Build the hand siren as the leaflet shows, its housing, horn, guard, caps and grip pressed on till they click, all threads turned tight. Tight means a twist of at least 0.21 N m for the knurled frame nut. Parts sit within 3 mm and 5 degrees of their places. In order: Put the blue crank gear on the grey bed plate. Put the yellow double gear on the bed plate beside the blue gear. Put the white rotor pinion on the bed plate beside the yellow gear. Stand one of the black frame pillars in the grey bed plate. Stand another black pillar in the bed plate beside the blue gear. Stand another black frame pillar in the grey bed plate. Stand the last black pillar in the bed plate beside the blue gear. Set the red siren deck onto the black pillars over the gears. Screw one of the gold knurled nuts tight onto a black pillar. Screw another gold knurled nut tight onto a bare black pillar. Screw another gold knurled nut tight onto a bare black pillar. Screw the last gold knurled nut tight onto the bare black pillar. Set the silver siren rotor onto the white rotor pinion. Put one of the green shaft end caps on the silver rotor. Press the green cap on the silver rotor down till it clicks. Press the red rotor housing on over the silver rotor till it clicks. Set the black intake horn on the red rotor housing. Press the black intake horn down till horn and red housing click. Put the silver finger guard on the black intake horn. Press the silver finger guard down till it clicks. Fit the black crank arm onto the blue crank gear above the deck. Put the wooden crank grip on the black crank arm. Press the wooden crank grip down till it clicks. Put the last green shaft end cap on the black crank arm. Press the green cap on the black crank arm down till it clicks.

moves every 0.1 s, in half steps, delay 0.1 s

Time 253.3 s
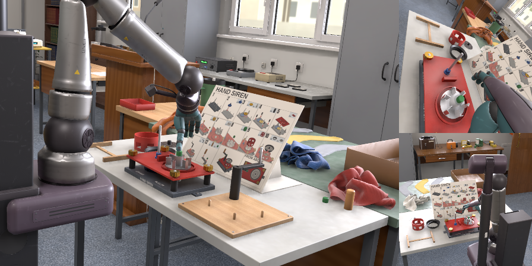C513 R492588590500600500502500600096t515465608i521628608m504629609r487629607l470619590e429484538

R496486529t500512509i500489509m500488509r500487510l502495505
R491490554t500510507i500496503m500497502r500496503l500501499
R487500576t500510505i500494502m500498500r500497501l500500499
R482510599t500496497i500496503m500497503r500498501l500499501e505508558
R480514613t500496498r500498501e505512572
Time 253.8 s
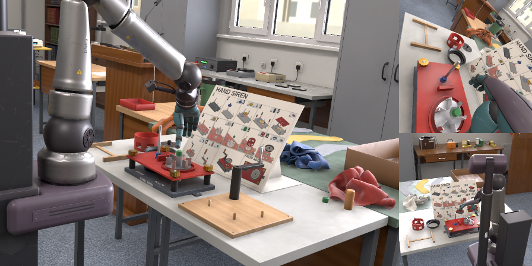C513 R490587602500600500502500600096t515479618i521616617m504619618r488617616l472612597e429484542

R479516620t500497499e502518578
R477516622t500502501
R475516622t500514506i500493503m500495501
R471516621t502502501i500500499m500499500
R469516621t501499500i500501499
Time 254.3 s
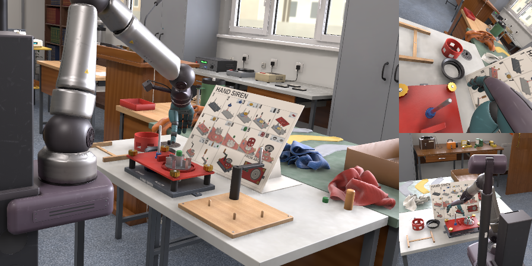C513 R485591629500600500502500600096t515483620i521611621m504613621r488616616l472613596e430489559

R464516617t500495498m500502499
R460516618t499498499e485534572
R456516614e479538573
R452516615
R448516613
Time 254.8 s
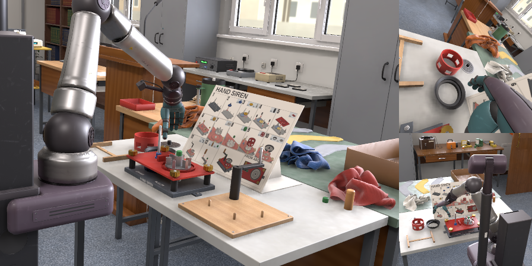C513 R476595656500600500502500600096t515479618i521614619m504615620r488616616l472613596e426497575

R444516612
R443516608
R443514606e468554563
R445514604
R449512593
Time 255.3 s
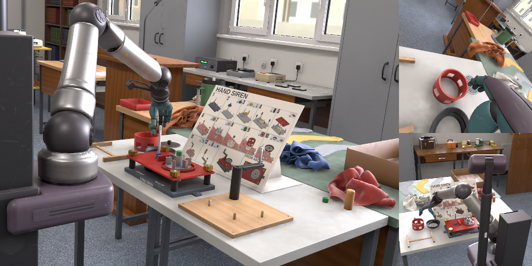C513 R464599680500600500502500600096t515479618i521614619m504615620r488616616l472613596e421507589

R457512578
R467510557
R477512539
R487508522
hold
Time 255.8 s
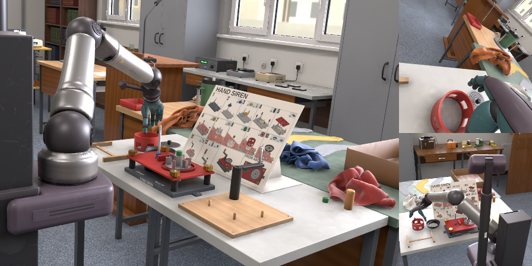C513 R457602693500600500502500600096t515479618i521614619m504615620r488616616l472613596e418515596

hold
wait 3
R501496496
hold
hold
hold
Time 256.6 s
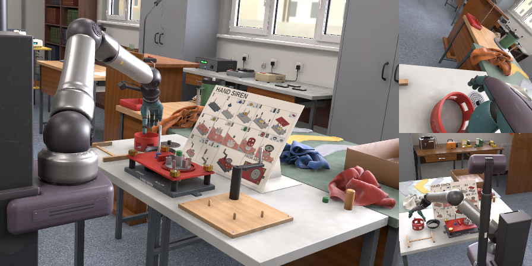C513 R457602693500600500502500600096t515479618i521614619m504615620r488616616l472613596e418515596

hold
R499510496t500505503i500496503m500496503r500496503l500496503
R499522496
R499532496t500506503i500495503m500495503r500495503
R500530498t500505503i500494504m500495503r500494503l500493505
R498524498t500504502i500494503m500495502r500495503
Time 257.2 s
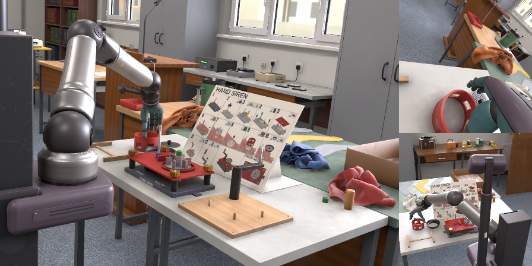C513 R457606693500600500502500600096t515485622i521609623m504610624r488610620l472607600e419516597

R500516498t500504502i500494503m500495502r500495502
R500508498t500506502i500494502m500495501r500495501l500498501
Ri500497501m500496500r500495500
Rt500506501i500494500m500495500r500496500
Rt500501500i500499500m500495500r500496500l500504498
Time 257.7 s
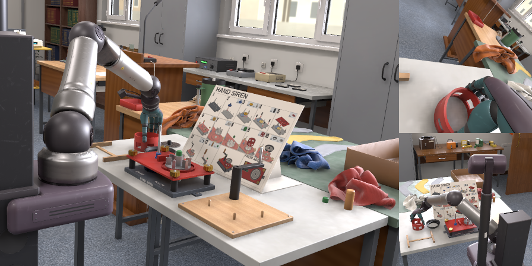C513 R457609693500600500502500600096t515491624i521602625m504602625r488602622l472602603e419517597

Rt500499500i500501500m500495500r500496500
Rt500501500i500501500m499500500r500495500
Rt500515503i500491501m500498500r500495500l500499500
Rt500527503i500485502m500495500l500498501
Rt501534502i500483502m500491500l500499500
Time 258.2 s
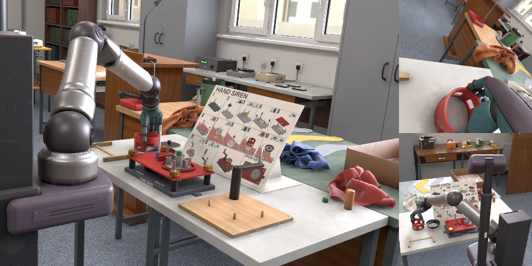C513 R457609693500600500502500600091t515494624i521600625m504600625r488596622l472604602e419517598

R500494498r500496500l500502499
R500478498i499482502m500489500e488500500
R499458496r500495500
R501430494l500499500
R502412488
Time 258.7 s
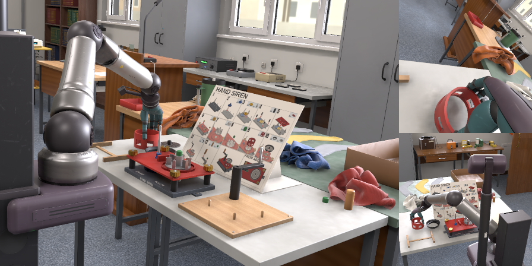C513 R457603693500600500502500600089t516495625i521600625m504600625r487595621l472606601e417516596

R509396475
R511388462
R519390443t499530501m501490501r501495501l500501500e491448447
R525398426
R529414410
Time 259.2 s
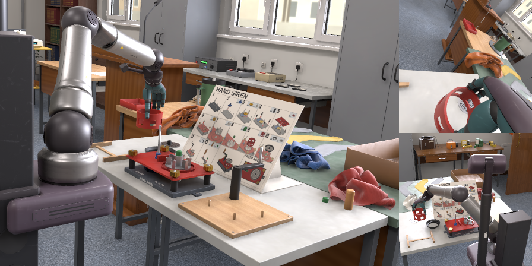C513 R460581684500600500502500600089t516495625i521600625m504600625r488595622l472606601e416505585

R532426399
R537440391498500500500t499530501r500496500
R538450386
R540458384e510456416
R540464382e509460414
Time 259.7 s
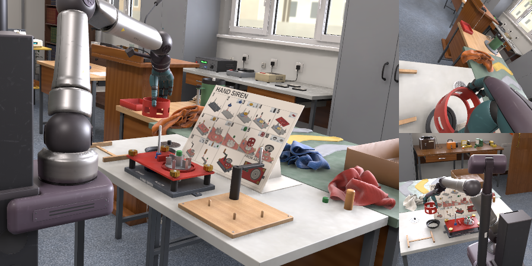C513 R468568661500600500503500600089t515495625i521600625m504600625r487595622l472606601e418492567

R539468380e511464412
R539472380
R543476378
R543482380
R543490378
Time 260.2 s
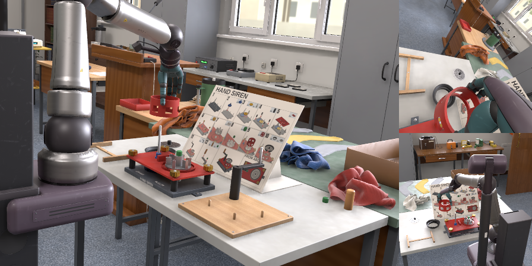C513 R477563636500600500503500600089t515495625i521600625m504600625r487595622l472606601e422485546

R541496378
R541500378
R541506380
R542520386
R537536397
